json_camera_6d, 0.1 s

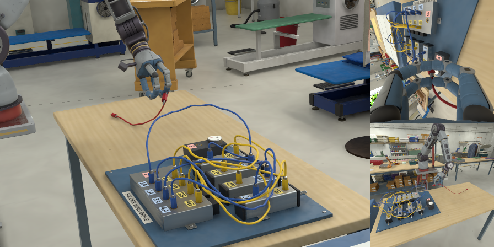R -70 -86 1758, 41 84 -36, -32 50 80, 0, tips 18 -4 131, 18 4 132, -18 7 130, -18 -8 130. Base. Camera 661, -7 -95 -31
{"arm": {"position": [-0.070, -0.086, 1.758], "rotation": [-0.853, 0.215, -0.476, -0.322, 0.500, 0.804], "gripper": 0.000, "thumb": [0.018, -0.004, 0.131], "index": [0.018, 0.004, 0.132], "middle": [-0.018, 0.007, 0.130], "ring": [-0.018, -0.008, 0.130]}, "base": [0.000, 0.000, 0.000]}

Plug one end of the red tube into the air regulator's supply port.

{"arm": {"position": [-0.051, -0.079, 1.749], "rotation": [-0.904, 0.389, -0.175, -0.017, 0.377, 0.926], "gripper": 0.000, "thumb": [0.018, 0.020, 0.108], "index": [0.018, -0.031, 0.093], "middle": [-0.018, -0.027, 0.097], "ring": [-0.018, 0.026, 0.097]}, "base": [0.000, 0.000, 0.000]}
